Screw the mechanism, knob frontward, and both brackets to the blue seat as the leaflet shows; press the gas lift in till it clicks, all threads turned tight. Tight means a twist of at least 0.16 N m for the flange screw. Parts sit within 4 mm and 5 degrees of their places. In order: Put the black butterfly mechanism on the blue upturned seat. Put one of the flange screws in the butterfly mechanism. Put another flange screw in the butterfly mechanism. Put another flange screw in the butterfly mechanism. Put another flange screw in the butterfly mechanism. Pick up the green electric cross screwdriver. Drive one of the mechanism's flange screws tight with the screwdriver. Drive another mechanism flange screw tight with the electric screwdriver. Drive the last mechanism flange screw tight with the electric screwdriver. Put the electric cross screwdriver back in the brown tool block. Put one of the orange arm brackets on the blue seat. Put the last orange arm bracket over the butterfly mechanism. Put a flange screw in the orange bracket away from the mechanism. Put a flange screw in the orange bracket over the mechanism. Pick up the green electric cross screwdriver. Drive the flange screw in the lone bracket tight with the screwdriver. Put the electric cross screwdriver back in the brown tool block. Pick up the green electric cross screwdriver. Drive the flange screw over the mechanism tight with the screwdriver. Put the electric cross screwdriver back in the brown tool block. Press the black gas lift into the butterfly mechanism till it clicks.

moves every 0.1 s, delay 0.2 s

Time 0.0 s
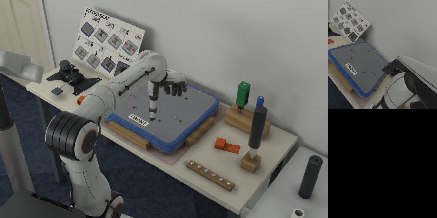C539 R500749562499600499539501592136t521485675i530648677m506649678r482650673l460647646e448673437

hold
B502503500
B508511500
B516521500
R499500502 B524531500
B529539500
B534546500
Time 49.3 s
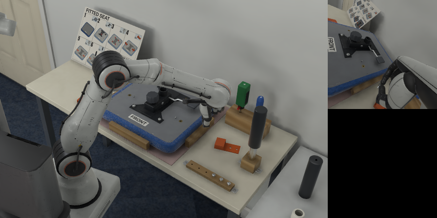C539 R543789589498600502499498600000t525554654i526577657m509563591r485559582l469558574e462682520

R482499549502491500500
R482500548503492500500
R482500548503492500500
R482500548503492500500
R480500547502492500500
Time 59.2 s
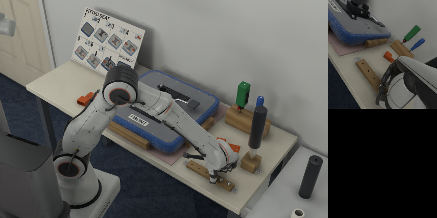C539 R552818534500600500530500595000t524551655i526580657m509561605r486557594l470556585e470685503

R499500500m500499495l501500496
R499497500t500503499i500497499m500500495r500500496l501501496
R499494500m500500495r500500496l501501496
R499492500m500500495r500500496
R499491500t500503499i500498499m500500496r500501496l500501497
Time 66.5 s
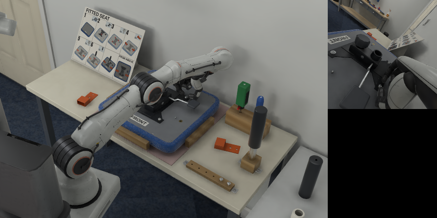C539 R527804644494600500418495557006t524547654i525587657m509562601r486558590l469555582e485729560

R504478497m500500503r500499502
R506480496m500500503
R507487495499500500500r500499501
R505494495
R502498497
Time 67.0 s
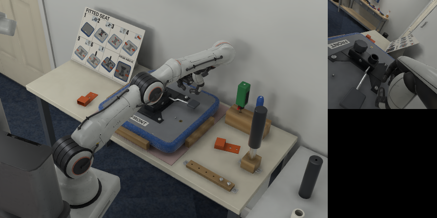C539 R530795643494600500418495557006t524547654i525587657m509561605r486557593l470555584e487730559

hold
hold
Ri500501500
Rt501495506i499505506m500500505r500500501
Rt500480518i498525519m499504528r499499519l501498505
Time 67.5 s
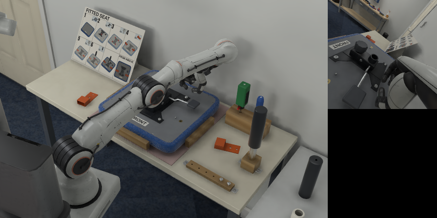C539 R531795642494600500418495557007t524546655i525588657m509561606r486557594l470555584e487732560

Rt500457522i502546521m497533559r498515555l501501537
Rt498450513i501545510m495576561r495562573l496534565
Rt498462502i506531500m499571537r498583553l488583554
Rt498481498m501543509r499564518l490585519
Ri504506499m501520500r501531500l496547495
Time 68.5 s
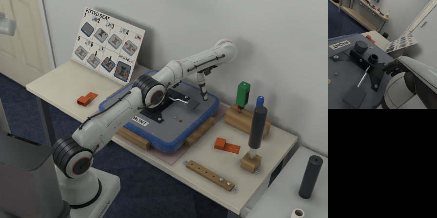C539 R531794642494600500418495557136t522486676i530644678m506646678r483645673l460645647e487732560

R507477495500512499500t500513501i500491499m500488500r500488500l500493503
R510472494500516499500i500489500m500488500r500489500l500492504
R511467493500518499500i500487500m500488500r500489500l500493503
R511466493500518499500t499503498i500487500m500488500r500488500l500494503
R511465493501519499500t499508499i500488500m500488500r500488500l501491503
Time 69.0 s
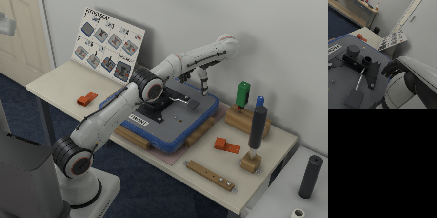C539 R536782640495600500434497575104t522501677i530625678m506627678r483628673l460634652e485718553

R512465493501519499500t500510500i500488500m500488500r500488500l501490502
R512465493500518499500t500511500i500495500m500488500r500489500l500489500
R512466493500518499500t500512500i500495500m500495500r500495500
R512466493500519499500t500511500i500496500m500496500r500496500l499497498
R512468492500519499500t500503500i501500500m500499500l500498499
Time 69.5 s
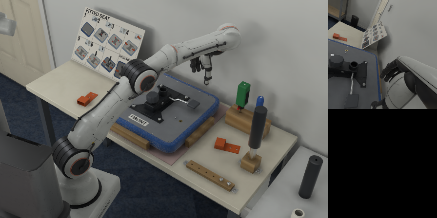C539 R544762637495600501468498595070t521518677i530609678m506609678r483610673l461616655e480705545

R516473491500519498500t500502500i500498500m500497500l500495500
R520479490500518498500t500502500i500499500m500499500l500498500
R525487488500518499500t500505500l500497500
R528493485500518499500t500503500i500499500
R531497484500519498500t500506500i500497500m500499500
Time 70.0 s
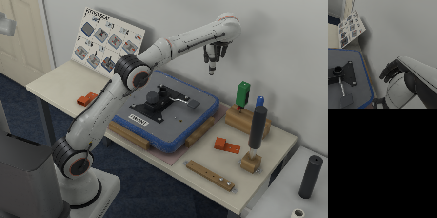C539 R554752632497600501500499600063t521523677i530607678m506607678r483608673l461612655e476698540

R532499484500519498500t500501500i500499500m500501500
R532501483499519499500t500501500i500501500m500501500
R532502484499519498500
R531503484499518498500
R531504484500518498500
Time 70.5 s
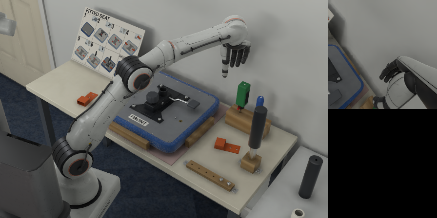C539 R571752624498600501535500594060t521526677i530607678m506607678r483608673l461611655e478698537

R531508485500518498500
R529514486499517498500
R518528490499511498500
R507538496
R501540499500501499500
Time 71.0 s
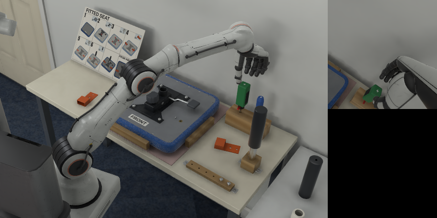C539 R587761617499600500562501578060t521526677i530607678m506607678r483608673l461611655e481701536

R499534500
R498526499
R498518499
R499509499
hold
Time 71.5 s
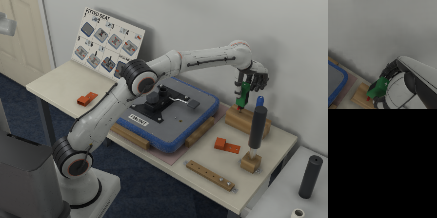C539 R587777617499600500563500578060t521526677i530607678m506607678r483608673l461611655e481701537

hold
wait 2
R498499500
hold
R498498500
hold
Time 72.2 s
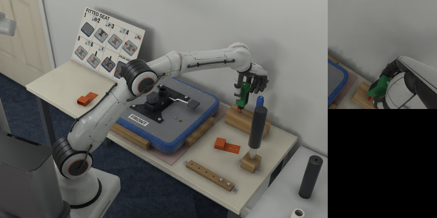C539 R587777617499600500563500578060t521526677i530607678m506607678r483608673l461611655e481701537

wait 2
Rt500505500i500495500m500495500r500495500l500495500
hold
Rt500505500i500495500m500495500r500495500l500495500
Rt500504500i500495500m500495500r500495500l500495500
Rt500504500i500495500m500495500r500495500l500495500
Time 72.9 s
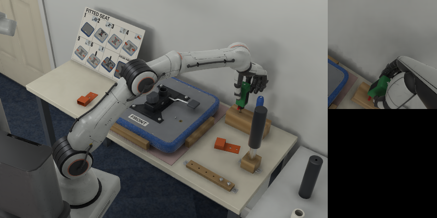C539 R587777617499600500563500578051t522530677i530602678m506603678r483603673l461606655e481701537

Rt500504500i500495500m500495500r500495500l500495500
Rt500505500i500495500m500495500r500495500l500495500
Rt500505500i500495500m500495500r500495500l500495500
Rt500506498i500497499m500498499r500495500l500495500
Rt501519495i500491498m500496498
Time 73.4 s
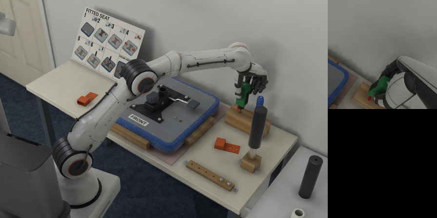C539 R587777617499600500563500578039t522535677i530595678m506596679r483594673l461597655e481701537

Rt502531491i499485496m500493497
Rt503534490i499482495m500490497
R499495499t503533489i499480494m500488496r499499500l500499500
R499489499r499498500l500498500
R499480499r500498500
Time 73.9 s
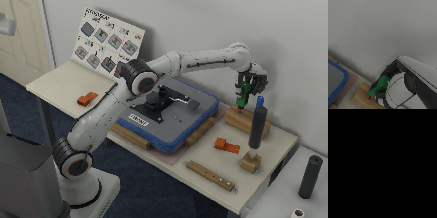C539 R587777617499600500563500578036t522539676i530596678m506596678r482591673l461594655e481701537

R498472499i499479494
R498467500
R498466500499500500500
R499471500
R499478499
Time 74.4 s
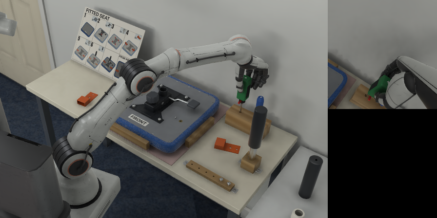C539 R587763617500600500563500578036t522539676i529596678m505596678r482589673l461592655e480700536

R498486499
hold
hold
hold
hold
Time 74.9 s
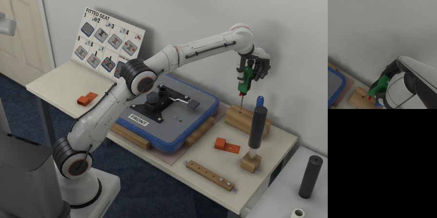C539 R587757617500600500563501578036t522539676i529596678m505596678r482589673l461592655e481700537

R495492501
R489487504
R476488510
R464495515
R456498519501499500500t502532490m501487496
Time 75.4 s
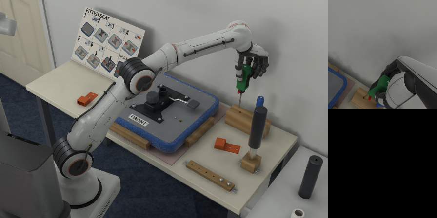C539 R582754619499600500563500578036t522539676i529596678m505596678r482589673l461592655e477697536

R455498519
R454497520
R453497520500499500500
R453498520
R452498520
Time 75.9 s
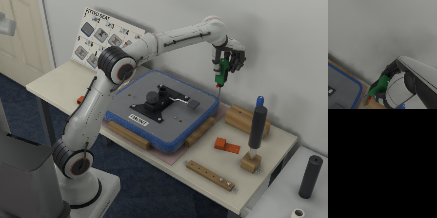C539 R556754631500600501562499579036t522539676i529596678m506596678r482589673l461592655e461685534

R453498520501499501500
R455498519
R459498517
R464499516
R477503510
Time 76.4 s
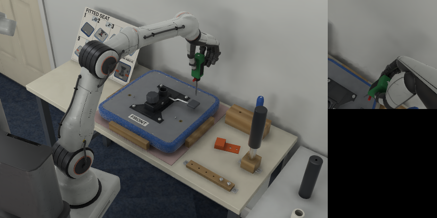C539 R532754641500600502561499579036t522539676i529596678m506596678r482589673l461592655e449680532

R488508504
R496506500
hold
R500498499501500500500
hold
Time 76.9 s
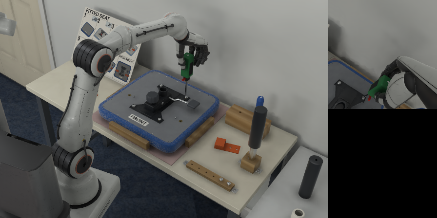C539 R527757643500600501561499579036t522539676i529596678m506596678r482589673l461592655e446679532

R500498499
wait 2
R500498499
hold
R500498498
hold
R500498499
hold
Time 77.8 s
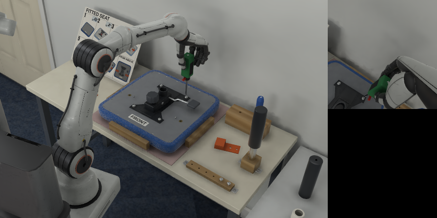C539 R527757643500600502561498579036t522539676i529596678m506596678r482589673l461592655e446679532

R500500499
R500504499499499499500
R500506499
R499506500
R500504499
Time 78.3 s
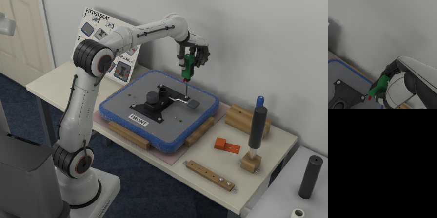C539 R528760643500600501561499580036t522539676i529596678m506596678r482589673l461592655e447679532

R500505499t501531490
R500506499
R499506499
hold
hold
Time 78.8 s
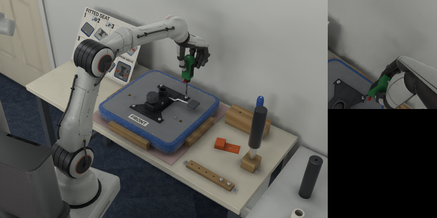C539 R528760643501600501561498580036t521539676i529596678m506597678r482589673l461592655e447679533

hold
hold
hold
hold
hold
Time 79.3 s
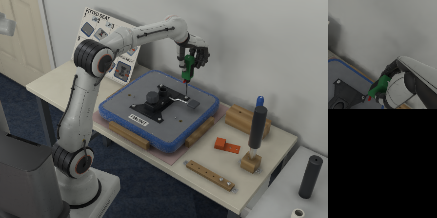C539 R528760643501600501560498580036t521539676i529596678m506597678r482589673l461592655e447679533

R499502499
R499498499
R500495499
R500491499
hold
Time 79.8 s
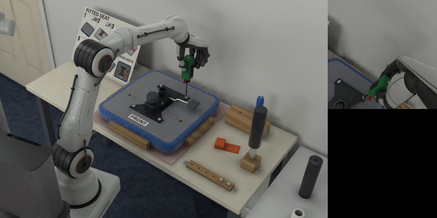C539 R527760643500600501561499580036t521539676i529596678m506597679r482589673l461592655e447680533

R499495498t503531491m500486495
hold
hold
R500501499500501501500
R500503500499501501500
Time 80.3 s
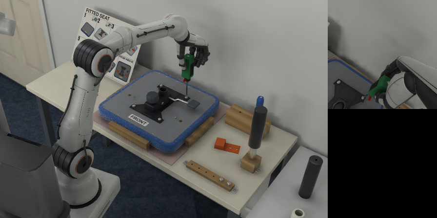C539 R528758643501600501561499580036t521538676i529595678m505596678r482589673l461592655e447679532

R500504500
R499503499
R499503498
R499504499
hold
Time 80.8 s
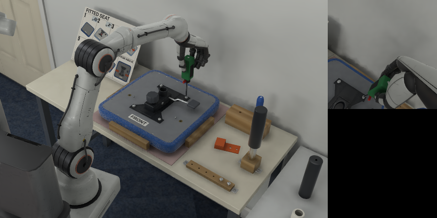C539 R528760643500600500561500579036t521538676i529595678m505596678r482589673l461592655e447680533

hold
hold
hold
R500505499
hold
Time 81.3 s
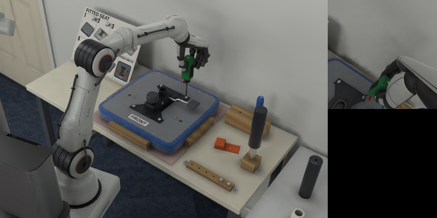C539 R528760643500600500561500579036t521538676i529595678m505596678r482589673l461592655e447680533

hold
hold
hold
hold
hold
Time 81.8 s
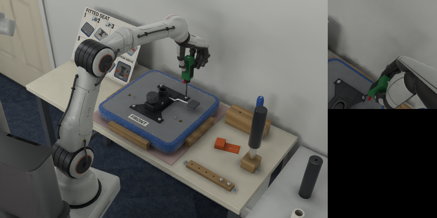C539 R528760643500600500561500579036t521538676i529595678m505596678r482589673l461592655e447680533

R499505498
hold
hold
hold
hold
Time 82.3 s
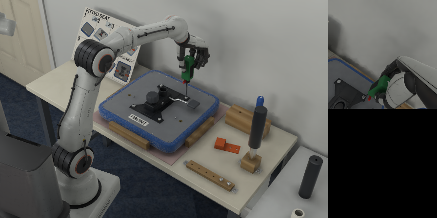C539 R528761643500600500561500579036t521538676i529595678m505596678r482589673l461592655e447680533

hold
hold
hold
R499505499
hold
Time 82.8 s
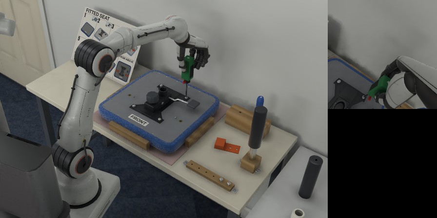C539 R528761643500600500561500579036t521538676i529595678m505596678r482589673l461592655e447680533

hold
hold
hold
hold
hold
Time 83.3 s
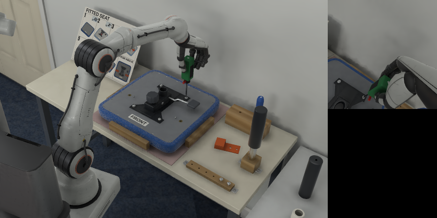C539 R527761643500600500561500579036t521538676i529595678m505596678r482589673l461592655e447680533

hold
hold
hold
R500505499
hold
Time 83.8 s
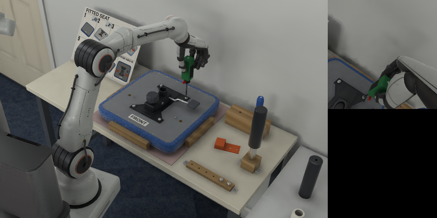C539 R527761643500600500561500579036t521538676i529595678m505596678r482589673l461592655e447680533

hold
hold
hold
hold
hold
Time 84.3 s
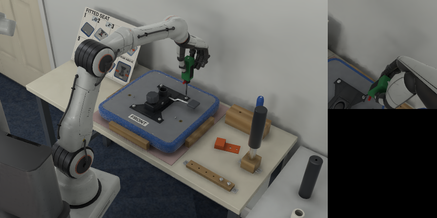C539 R528761643500600500561500579036t521538676i529595678m505596678r482589673l461592655e447680533

hold
hold
hold
hold
hold
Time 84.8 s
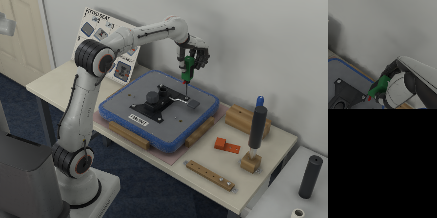C539 R528761643500600500561500579036t520538676i529595678m505596678r482589673l461592655e447680533

hold
hold
Rt507532490m501486494
hold
Rt512532490m500484494
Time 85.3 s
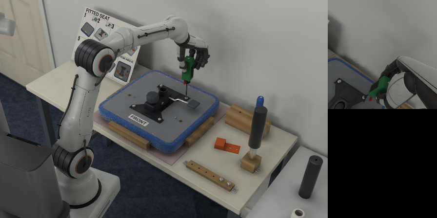C539 R527761643500600500561500580036t515538676i530593678m506598678r482589673l461592655e447680533

hold
Rt517533491i499484495
hold
Rt519534490
hold
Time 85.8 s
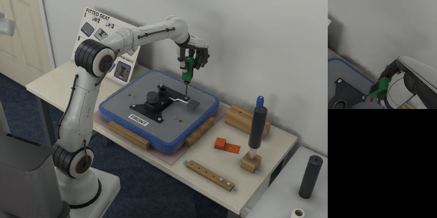C539 R527761643500600500559500580036t512537676i530591677m506598678r482589673l461592655e447680533

Rt521535490
hold
hold
Rt522535490
hold
Rt523535489
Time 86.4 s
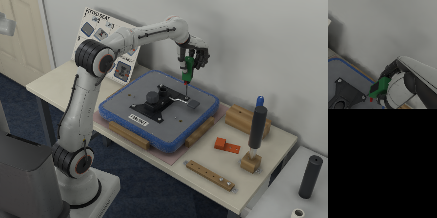C539 R527761643500600500559500581036t513537676i530591678m506598678r482589673l461592655e448680533

hold
hold
R499499499500501500500
R499496499500498500500
R499494499500495500500
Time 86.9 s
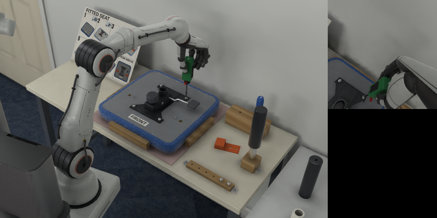C539 R528761643500600500557500582036t516537676i531592678m506597678r482589673l461592655e448680533

R499493499501493500500t521536488i498483494
R499493499501492500500
R500492499501491500500
R500492499500493500500
R500491499500496500500t514535489i498480494m500488496
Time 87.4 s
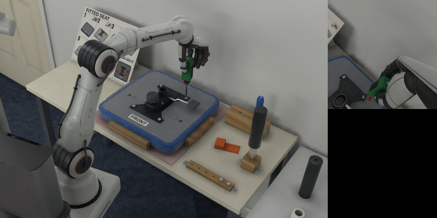C539 R527761643499600500542500591036t523537677i530594678m506595678r482589673l461592655e450681533

R499491499501497500500
R499491499501497500500t500535488i500482495m500490497
hold
hold
hold
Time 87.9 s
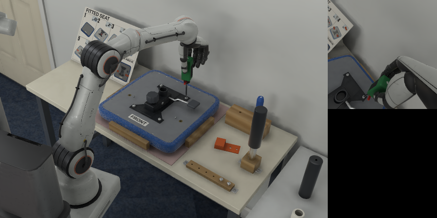C539 R528759643500600501534499594036t524538677i530595678m505595678r482589673l461592655e451681534

R499504499499500500500
hold
R499498499
R495493502500502500500
R489488507501503500500t503533489i499480494
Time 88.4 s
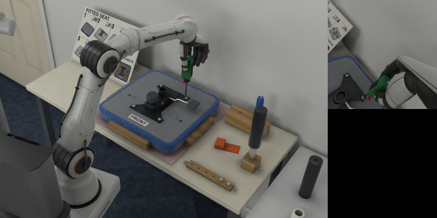C539 R527759643500600500535500594036t523539676i530595678m505596679r482589673l461592655e451681534

R477489517501506500500
R466493525500510499500
R458496531500512499500
R457496533501512499500
R459496531501511499500
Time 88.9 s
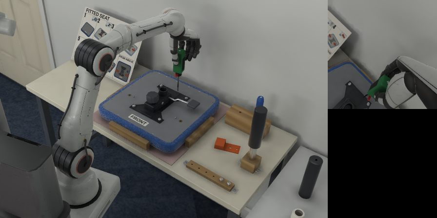C539 R514756653500600501548499588036t523539676i530596678m505596679r482589673l461592655e445680535

R465497527501510499500
R476502518501507500500
R487508509500503500500
R496507502
R499501499
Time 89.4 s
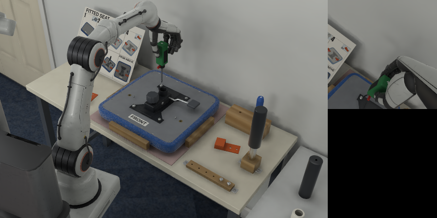C539 R498758665502600501561498579036t524539676i530596678m505596679r482589673l461592655e440681540

hold
Rt504533489
hold
R501501499
R502503500
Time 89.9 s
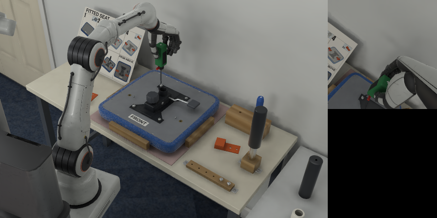C539 R498758665501600501561498579036t524539677i530596678m505596679r482589673l461592655e440681540

R501504500
R500503499
R500504498
R500505498
hold
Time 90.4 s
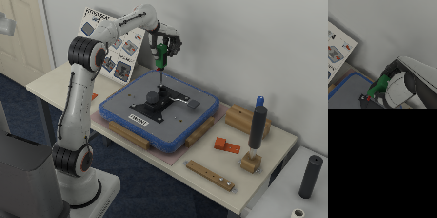C539 R498760666502600501561498579036t524539676i530596678m505596679r482589673l461592655e440681541

hold
R500505499
hold
hold
hold
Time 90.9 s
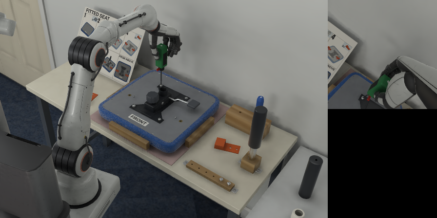C539 R498760666501600501561498579036t524539676i530596679m505596679r482589673l461592655e440681541

hold
R499505498m501488495
hold
hold
R500505499
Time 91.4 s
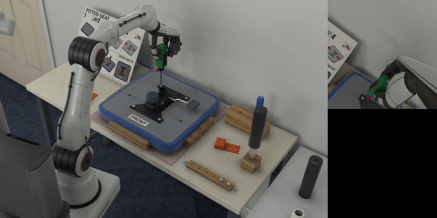C539 R498760666501600501561498579035t525539676i530596678m505596678r482589673l461592655e440681541

hold
hold
R500505498
hold
hold
